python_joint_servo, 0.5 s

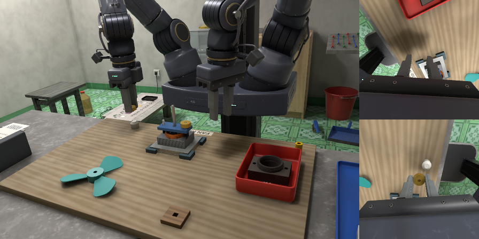R joints 14 29 29 113 -43 54 -56, 411 -167 99, 0 0 -100, -99 -14 0, 25. L joints -6 31 12 105 -28 53 -82, 439 117 120, 1 -6 -100, 89 -46 3, 33. Torso joints 541. Base. Camera 1042 335 386, -80 -44 -40, -44 89 -9
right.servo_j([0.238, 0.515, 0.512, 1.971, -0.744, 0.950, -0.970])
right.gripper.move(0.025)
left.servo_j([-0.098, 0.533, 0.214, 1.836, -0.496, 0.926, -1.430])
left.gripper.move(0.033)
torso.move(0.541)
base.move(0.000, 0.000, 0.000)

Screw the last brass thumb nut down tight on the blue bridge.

right.servo_j([0.017, 0.744, 0.689, 1.669, -0.803, 1.218, -1.518])
right.gripper.move(0.013)
left.servo_j([0.135, 0.385, 0.081, 1.980, -0.509, 0.819, -1.478])
left.gripper.move(0.028)
